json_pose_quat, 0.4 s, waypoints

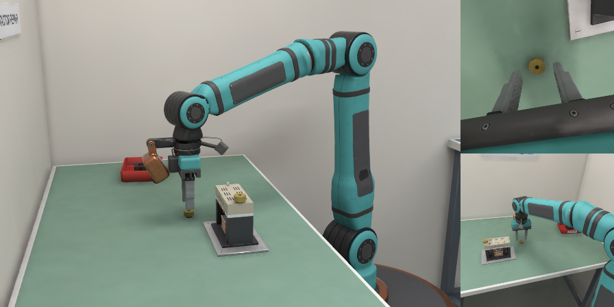R 580 261 903, 0 0 -100, -8 100 0, 45. Camera 649 1530 1359, -13 -96 -26, -99 14 0
{"arm": {"position": [0.580, 0.261, 0.903], "rotation": [0.002, -0.042, 0.999, 0.002], "gripper": 0.045}}

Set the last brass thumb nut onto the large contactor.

{"arm": {"position": [0.579, 0.261, 0.876], "rotation": [0.001, -0.042, 0.999, 0.002]}}
